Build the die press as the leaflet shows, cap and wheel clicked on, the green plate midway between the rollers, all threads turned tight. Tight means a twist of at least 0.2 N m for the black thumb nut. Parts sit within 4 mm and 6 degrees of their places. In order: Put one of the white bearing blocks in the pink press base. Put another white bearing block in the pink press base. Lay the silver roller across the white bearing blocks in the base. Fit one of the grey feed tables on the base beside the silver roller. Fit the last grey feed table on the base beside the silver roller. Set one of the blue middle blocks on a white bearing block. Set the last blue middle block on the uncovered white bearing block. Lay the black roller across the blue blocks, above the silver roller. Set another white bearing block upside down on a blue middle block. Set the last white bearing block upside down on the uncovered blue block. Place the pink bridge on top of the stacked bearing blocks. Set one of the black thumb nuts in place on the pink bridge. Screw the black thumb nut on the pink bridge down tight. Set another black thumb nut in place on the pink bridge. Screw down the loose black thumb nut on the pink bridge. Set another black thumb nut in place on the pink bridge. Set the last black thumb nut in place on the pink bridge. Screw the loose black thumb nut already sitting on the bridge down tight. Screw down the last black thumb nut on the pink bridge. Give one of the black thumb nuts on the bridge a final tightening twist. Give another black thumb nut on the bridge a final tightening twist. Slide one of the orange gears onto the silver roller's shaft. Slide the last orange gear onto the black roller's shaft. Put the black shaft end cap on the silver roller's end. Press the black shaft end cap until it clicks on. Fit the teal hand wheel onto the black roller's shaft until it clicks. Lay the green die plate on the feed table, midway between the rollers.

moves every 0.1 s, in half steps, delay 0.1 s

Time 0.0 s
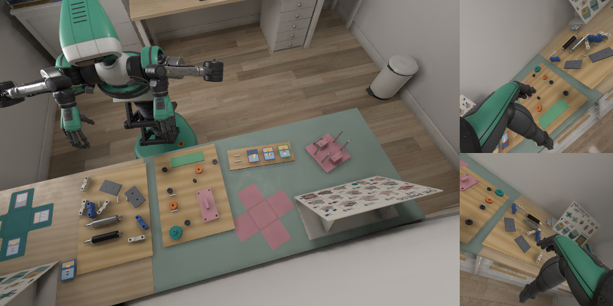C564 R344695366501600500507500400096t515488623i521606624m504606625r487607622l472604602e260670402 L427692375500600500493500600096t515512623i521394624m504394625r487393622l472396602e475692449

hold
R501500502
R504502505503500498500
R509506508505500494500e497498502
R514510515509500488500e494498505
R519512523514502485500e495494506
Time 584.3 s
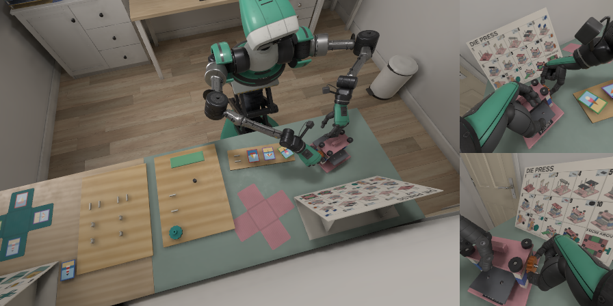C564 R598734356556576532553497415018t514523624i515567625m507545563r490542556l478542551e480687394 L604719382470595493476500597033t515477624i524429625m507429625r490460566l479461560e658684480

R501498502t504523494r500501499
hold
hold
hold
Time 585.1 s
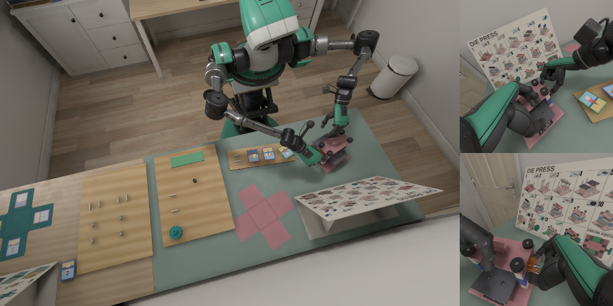C564 R598734356556576532553496415019t515522624i515567625m507545563r490543556l478542551e480687394 L604719382470595493476500597033t515477624i524429625m507429625r490460566l479461560e658684480

Rt500499500i500502500
R500500500t500498500i500502500
Rt500493500i500509500m500499504r500498504l501498502
Rm500498507l500499503
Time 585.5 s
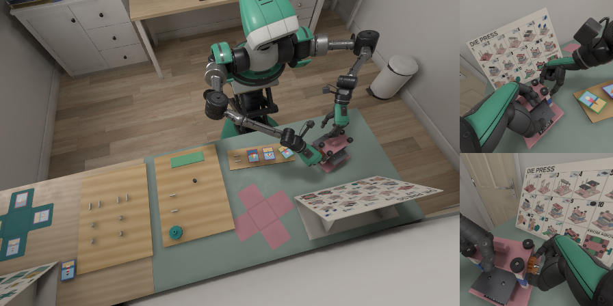C564 R599733356556576532553496415022t515520624i515570626m507545563r490543556l478542551e481687394 L604719382470595493476500597033t515477624i524429625m507429625r490460566l479461560e658684480

Rt500496500m500498507r500498507l501498505
Rm499500506l500499504
Rm499501505
Rr500500502l500500502
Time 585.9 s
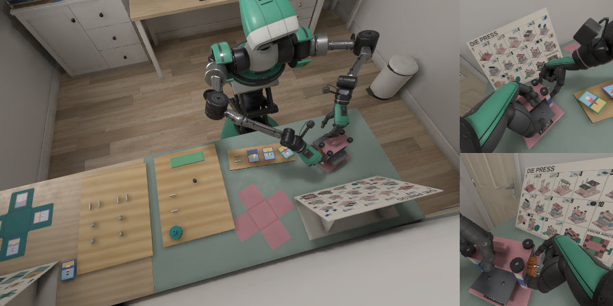C564 R599734356556576532553496415031t514514624i515579626m507543570r490541562l479540556e481687394 L604719382470595493476500597033t515477624i524429625m507429625r490460566l479461560e658684480

Rr500500502
Rr500500502l500500502
Rr500500502
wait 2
R496494498l501499501
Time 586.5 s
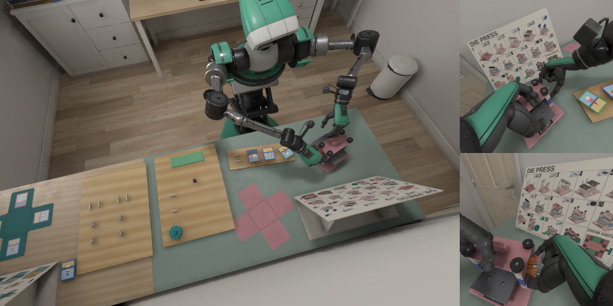C564 R599734356556576532553496415032t514514624i515579626m506544574r490540566l478540559e481687394 L604719382470595493476500597033t515477624i524429625m507429625r490460566l479461560e658684480

R489486496501500502500t500503500i500497500
R473478490500500503500t500505500i500495500
R455474486496500508500i500494500
R432480486492502516500t500505500i500494500e457464509
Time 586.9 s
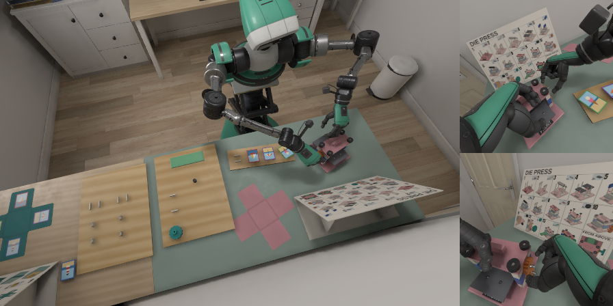C564 R594731354555577532553497415027t515518625i515576626m506543574r490540566l479539560e478687394 L604719382470595493476500597033t515477624i524429625m507429625r490460566l479461560e658684480

R413488487489504523500t500504500i500495500e448458514
R400496487487504530500t500504500e443462517
R398502486487502532500i500495499l500500499e447464519
R395504486485502534500t501510498i501488497m500500498r500500498l500501498e449466522
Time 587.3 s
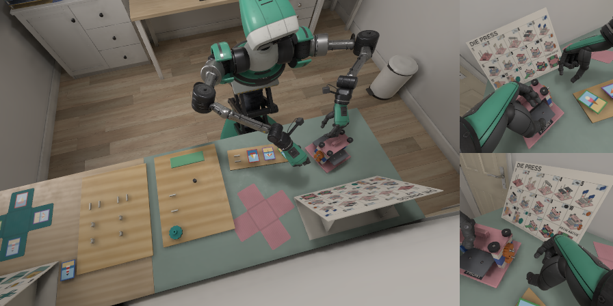C564 R575729351541588523551499414020t515522625i515571626m506543574r490540566l479539560e467679397 L604719382470595493476500597033t515477624i524429625m507429625r490460566l479461560e658684480

R396504487485502534500t500501500i500499500m500500501r499500500l500501500e451470524
R396504487485504534500r500500501l500500501e455476523
R396504487485504534500r500500501e456478525
R395506486485504534500e456484525
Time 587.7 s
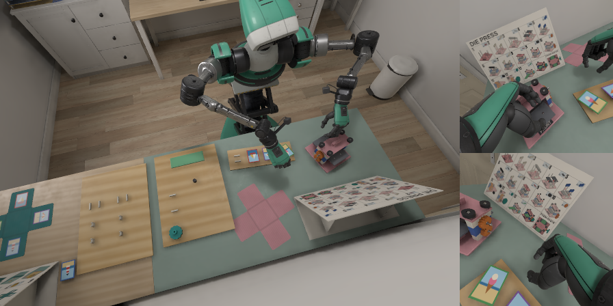C564 R552730348519597512549501413016t515525624i515568625m506543574r490540566l479539560e457673402 L604719382470595493476500597033t515477624i524429625m507429625r490460566l479461560e658685480

R395506486484502532500e457484527
R396506487485502534500
R396506487485504534500
R398508486487504532500e455516521
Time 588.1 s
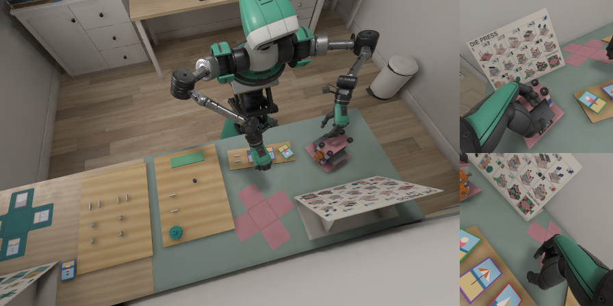C564 R528732344496600500546502411018t515524625i515569626m506543575r490540566l479539560e447669408 L604719382470595493476500597033t515477624i524429625m507429625r490460566l479461560e658684480

R398508486487504532500
R398508486485504534500e455526521
R398506486485502534500
R396508487484502532500e456530525
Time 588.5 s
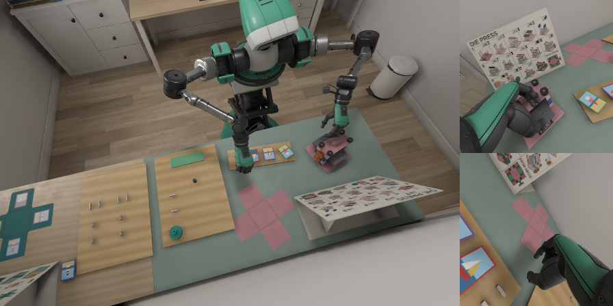C564 R505733341473596489543502410018t515524625i515569626m506543575r490540566l479539560e437673413 L604719382470595493476500597033t515477624i524429625m507429625r490460566l479461560e658684480

R396510487484504532500e459532525
R399510488485504534500e461540524
R399510485485504534500e465540523
R398510486484504532500
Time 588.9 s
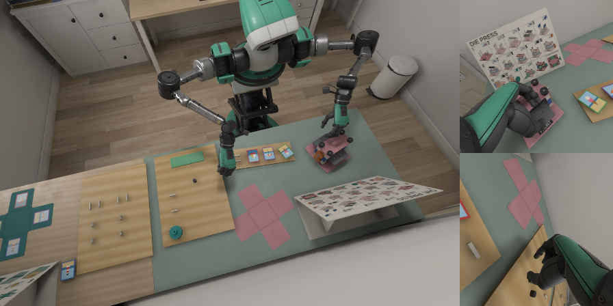C564 R482735337450584480540502408018t515524625i515569626m506543575r490540566l479539560e428681418 L604719382470595493476500597033t515477624i524429625m507429625r490460566l479461560e658685480

R400508487485504531500
R412508488487502527500
R427508489489502523500
R451506494492502516500
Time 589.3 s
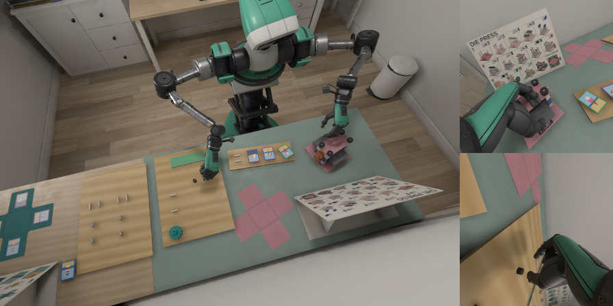C564 R461736334434570473538500407018t515524625i515569626m506543575r490540566l479539560e421687425 L604719382470595493476500597033t515477624i524429625m507429625r490460566l479461560e658684480

R470504497496502511500
hold
hold
R500498500
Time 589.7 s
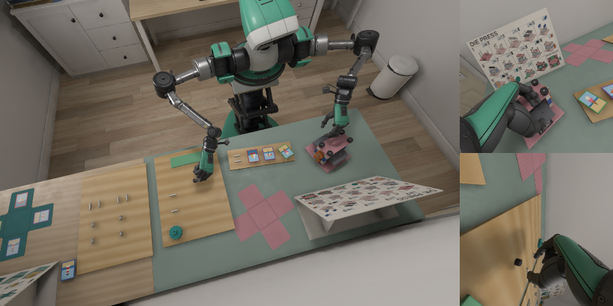C564 R455737333429565472537500407018t515524625i515569626m506543575r490540566l479539560e419690427 L604719382470595493476500597033t515477624i524429625m507429625r490460566l479461560e658684480

hold
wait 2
R496512498
R492526496
R488540494e498516501
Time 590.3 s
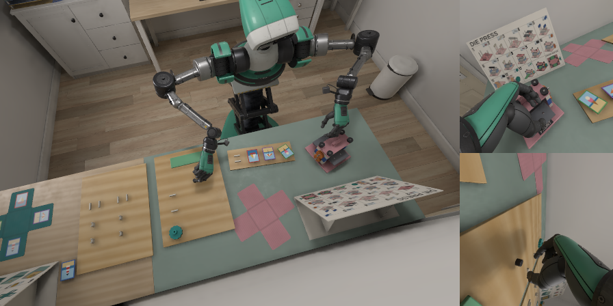C564 R454738333429564472537500407018t515524625i515569626m506543575r490540566l479539560e419690427 L604719382470595493476500597033t515477624i524429625m507429625r490460566l479461560e658684480

R487544492498498501500e497522502
R488536494
R493520498t501504500i500497500
R497510500t501506500i500495500
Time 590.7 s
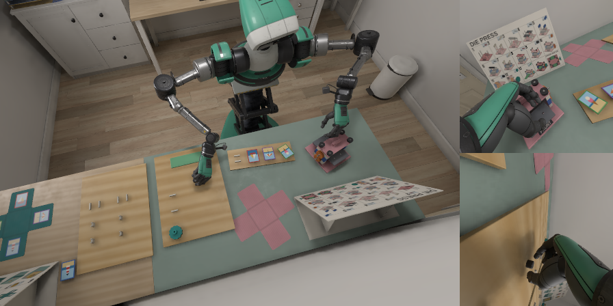C564 R452746332429564471537500407017t515524625i515569626m506543575r490540566l479539560e419693427 L604719382470595493476500597033t515477624i524429625m507429625r490460566l479461560e658684480

Rt500506500i500494500
Rt500505500i500494500
R500500500t499504500i500494500
Rt500505500i500494500
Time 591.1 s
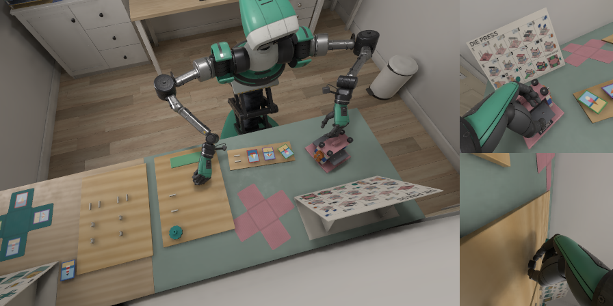C564 R451747331429564471537500407008t515530625i516563626m506543575r490540566l479539560e419694427 L604719382470595493476500597033t515477624i524429625m507429625r490460566l479461560e658684480

Rt500501500i500497500
Rt501508497i501492497m500500499r500500499l500500499
Rt502515495i503485494m500500497r500500497l501500497
Rt502521493i503480492
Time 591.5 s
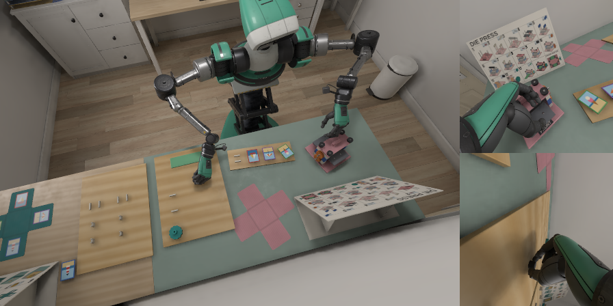C564 R452747331429564471537500407005t515532624i516560626m506544574r490540566l478539559e419694427 L604719382470595493476500597033t515477624i524429625m507429625r490460566l479461560e658684480

Rt502520493i503482493m500500497r500500497l501501497
Rt501514496i502487496m500500497r500500497l501500497
Rt501509498i501492498m500500497
R500498500m500500497r500500497l500500498 Lt500498500i500502500m500503500
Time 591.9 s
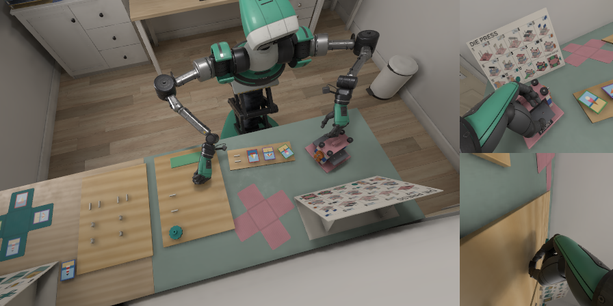C564 R452747331429564471537500407004t515533624i516559625m506544570r490540562l479539555e419694427 L604719382470595493476500597033t515477624i524429625m507429625r490460566l479461560e658684480

R500494500m500500497r500500497l500500498 L497496502498500504500t500496500i500504500m500505500
R500484500m500500497l500500498 L492492503497498512500i500504500
R501468502m500500497r500501497l500501498 L486488505494496522500t500497500i500504500m500505500
R501454502500500497500 L479484505490494530500t500497500i500504500m500505500
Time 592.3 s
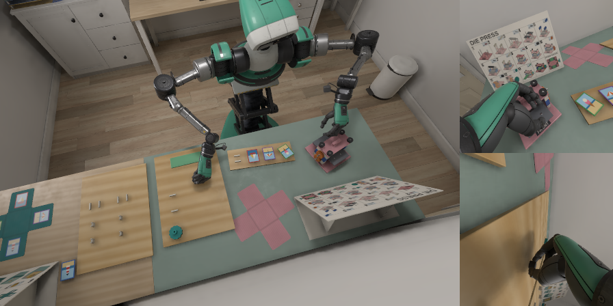C564 R452745331429564471537500407004t515533625i516560626m506544567r490540559l479539553e419693427 L603718382464593491475500597025t515473624i524433625m507433625r490460566l479461560e659685481

R500448503502500493500m500500497l500501499 L475482506488494534500t500497500i500504500m500505500
R497446502505502486500 L475480506489494536500t500497500i500504500m500505500
R495456504509502478500t502509497m500501498r499501499l500501499 L475480506490494537500t500497500i500504500m500505500
R494468505511500472500 L473482507490494537500t500497500i500505500m500505500
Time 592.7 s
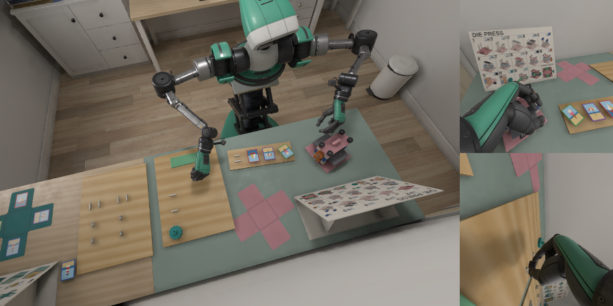C564 R452735332434570473537499407004t515533625i516560626m506544564r490541557l479541552e417692429 L596713383443580482470501595016t515470624i524437625m507440625r490460566l479461560e660688487

R495474506512500469500 L476484508489494536500t500497500i500505500m500505500
R495474506512500466500m500500499r500502499 L478484507489496533500t500497500i500505500m500505500
R495476506512502466500 L481488504491496524500t500496500i500505500m500505500
R495476506512502466500 L487492502495498516500i500505500m500505500
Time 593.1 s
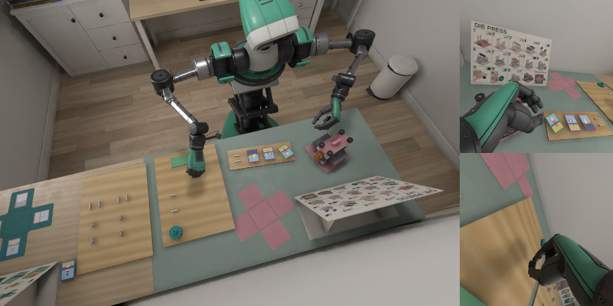C564 R451730334452586480537499407005t516533624i516560626m506545563r490543556l478541551e415693433 L591709384426562474467500594007t515467624i524443625m507446625r490460566l479461560e660692492

R495476506514500465500 Lt500496500i500505500
R495478506514500465500 L498498501500500503500t500496500i500504500
R492480506513500468500 Lt500496500
R492478506513500468500 Lt500496500
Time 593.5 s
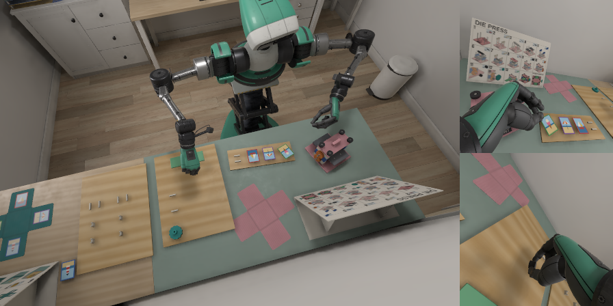C564 R451725335476596489536499407005t516533624i516560626m506545562r490543556l478541551e414693436 L589708384423557472466500594000t515462624i524449626m507450625r490460566l479461560e661693493

R495478506514500465500 Lt500496500
R495478506514502465500 Lt500497499i499502499m499502499
R493480508512502466500 Lt501483493i497509496m499508495r500500498l500500498
R492480506512500466500 Lt502478490i496512495m498511494r500500497l500500497
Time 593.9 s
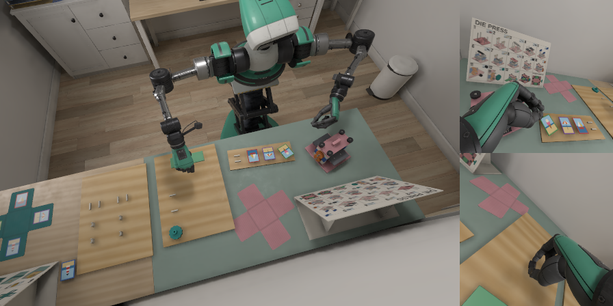C564 R451721337501600499535499406005t516533624i516560626m506545562r490543556l478541551e414693436 L589708384423557472466500594000t515459624i524450625m506450625r490460566l479461560e661693493

R494482505512500466500 Lt501487495i498506498m499506497r500500497l501500497
R495482506513500468500 L500500500t501497499i500502499m500501499r500500497l501500497
R495480506515500466500t500508498 Lt501500500i501501500m502499501r500500497
R495482506514502465500 Lr500500497l500500498
